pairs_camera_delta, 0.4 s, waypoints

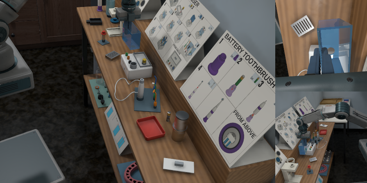R -51 -293 1713, -7 77 63, 91 -20 35, 3. Base. Camera 1811, 8 -77 -63

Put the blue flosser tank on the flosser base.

position x=+41 y=+38 z=-76 rotation rx=-0.6 ry=+3.7 rz=+3.6 grip=-3 | base forward=+0 left=+0 turn_left=+0.0
